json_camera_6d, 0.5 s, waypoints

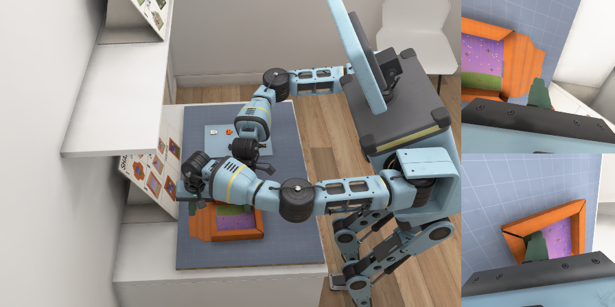R 56 184 1607, 5 96 26, 5 26 -96, 0. L -124 187 1540, -12 72 68, -99 -4 -12, 0. Base. Camera 1279, -2 -72 -70
{"right": {"position": [0.056, 0.184, 1.607], "rotation": [0.998, -0.058, 0.031, 0.045, 0.261, -0.964], "gripper": 0.000}, "left": {"position": [-0.124, 0.187, 1.540], "rotation": [0.060, 0.692, -0.720, -0.991, -0.043, -0.124], "gripper": 0.000}, "base": [0.000, 0.000, 0.000]}

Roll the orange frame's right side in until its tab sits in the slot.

{"right": {"position": [0.056, 0.193, 1.615], "rotation": [0.997, -0.064, 0.032, 0.049, 0.281, -0.958], "gripper": 0.000}, "left": {"position": [-0.154, 0.218, 1.566], "rotation": [0.060, 0.695, -0.717, -0.979, -0.097, -0.177], "gripper": 0.000}, "base": [0.000, 0.000, 0.000]}
